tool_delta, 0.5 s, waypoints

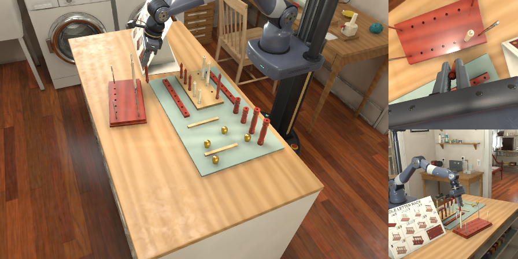R -174 710 1086, -30 95 -5, -20 -1 98, 12. Base. Camera 891, 3 71 70, 100 -4 0

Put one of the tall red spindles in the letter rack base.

R540506557500501499488 B500500500
